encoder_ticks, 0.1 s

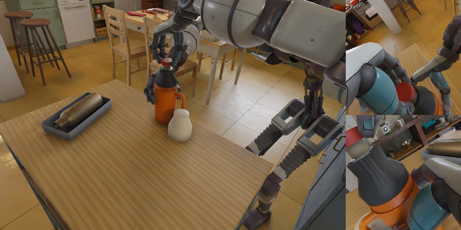R joints 106 84 -90 132 49 -15 102, 612 -188 114, 10 86 -50, 99 -12 0, 84, tips 22 7 153, 30 110 155, 6 112 155. L joints 142 23 -91 108 95 -57 24, 612 -187 275, 0 1 -100, -42 91 0, 37, tips 22 -28 153, 34 -85 154, 9 -86 154. Torso joints 378. Base. Camera 922 501 581, -36 -72 -60, -91 41 5
3249,3000,1020,3555,2605,1879,3206,84,22,7,153,30,110,155,6,112,155,3659,2305,1015,3272,3134,1400,2325,37,22,-28,153,34,-85,154,9,-86,154,378,0,0,2048

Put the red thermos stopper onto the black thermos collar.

3249,3000,1019,3555,2607,1879,3205,69,24,46,148,30,85,154,6,98,153,3656,2305,1008,3276,3126,1408,2329,22,23,-50,148,33,-74,152,8,-76,150,379,0,0,2048
